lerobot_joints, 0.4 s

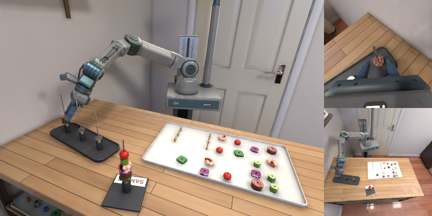R joints 77 66 66 76 -93 55 -116, 575 -535 90, 30 -49 -82, -86 -51 0, 47. Torso joints 546. Camera 1259 -88 471, -90 -5 -42, -7 100 3
{"j1.pos": 76.6, "j2.pos": 66.2, "j3.pos": 66.5, "j4.pos": 76.1, "j5.pos": -92.5, "j6.pos": 55.1, "j7.pos": -116.1, "grip.pos": 43, "t1.pos": 545.8}

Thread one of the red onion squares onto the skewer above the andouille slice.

{"j1.pos": 76.5, "j2.pos": 61.3, "j3.pos": 67.3, "j4.pos": 89.8, "j5.pos": -95.9, "j6.pos": 56.9, "j7.pos": -103.0, "grip.pos": 43, "t1.pos": 546.4}
